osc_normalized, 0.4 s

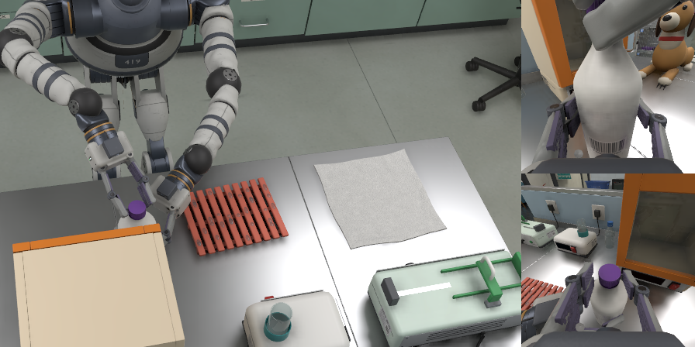R 718 -93 209, 84 31 -45, 35 -94 0, 48. L 731 -91 100, 68 -70 -20, -72 -69 0, 79. Camera 1680 -243 1512, -59 25 -77, 25 96 12

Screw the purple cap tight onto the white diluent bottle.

[0.011, -0.031, 0.009, -0.006, -0.008, 0.459, 0.87, 0.000, -0.005, 0.000, 0.000, 0.000, -0.001, -0.16]
